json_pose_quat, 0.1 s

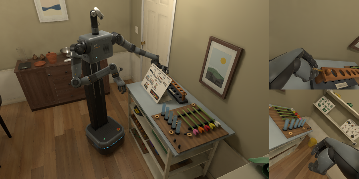R 488 -85 293, -1 0 -100, 99 -11 -1, 25, tips 17 26 123, 25 67 125, 6 68 125, -13 40 67. L 414 704 134, 76 -45 -47, -43 -89 16, 4, tips 17 -36 123, 24 -57 124, 6 -58 124, -14 -43 56. Base. Camera 1472 -926 1186, -58 59 -56, 71 70 0
{"right": {"position": [0.488, -0.085, 0.293], "rotation": [0.004, -0.747, -0.665, 0.007], "gripper": 0.025, "thumb": [0.017, 0.026, 0.123], "index": [0.025, 0.067, 0.125], "middle": [0.006, 0.068, 0.125], "ring": [-0.013, 0.040, 0.067]}, "left": {"position": [0.414, 0.704, 0.134], "rotation": [0.181, 0.845, -0.150, 0.480], "gripper": 0.004, "thumb": [0.017, -0.036, 0.123], "index": [0.024, -0.057, 0.124], "middle": [0.006, -0.058, 0.124], "ring": [-0.014, -0.043, 0.056]}, "base": [0.000, 0.000, 0.000]}

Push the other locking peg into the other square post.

{"right": {"ring": [-0.013, 0.040, 0.066]}, "left": {"position": [0.413, 0.704, 0.134], "rotation": [0.182, 0.845, -0.150, 0.480], "gripper": 0.000, "thumb": [0.018, -0.052, 0.117], "index": [0.024, -0.051, 0.122], "middle": [0.006, -0.048, 0.119], "ring": [-0.013, -0.042, 0.057]}}
